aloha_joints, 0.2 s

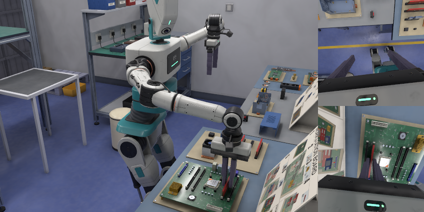R joints 94 59 -103 59 -83 83 95, 525 -517 47, 0 -1 -100, -100 9 0, 13. L joints 114 45 -77 123 -59 105 -96, 308 163 259, 0 0 -100, 0 -100 0, 128. Torso joints 365. Base. Camera 642 -1478 756, -34 85 -40, 93 36 -2
[1.987, 0.789, -1.343, 2.148, -1.023, 1.825, -1.675, 1.00, 1.640, 1.023, -1.801, 1.034, -1.457, 1.446, 1.660, 0.10, 0.365, 0.000, 0.000, 0.000]

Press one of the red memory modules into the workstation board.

[1.987, 0.789, -1.344, 2.150, -1.024, 1.824, -1.675, 1.00, 1.649, 1.026, -1.799, 1.039, -1.460, 1.455, 1.663, 0.15, 0.366, 0.000, 0.000, 0.000]
